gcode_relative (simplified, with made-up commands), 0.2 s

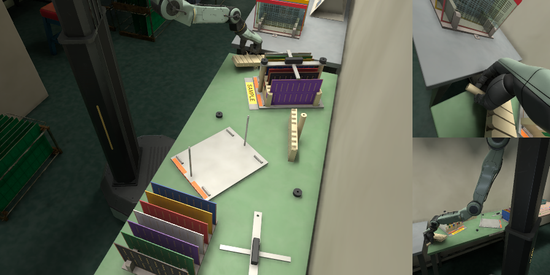R 565 278 21, -3 -2 -100, 97 22 -4, 13, tips 19 38 148, 31 70 150, 10 70 149, -14 51 68. Base. Camera 307 -1108 901, 2 68 -73, 100 -3 -1

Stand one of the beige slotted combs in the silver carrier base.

G91 G1 X0.0 Y-0.1 Z2.7 A1.5 B-0.1 C0.0 S0.0
M100 (thumb) 1.0 0.3 0.7
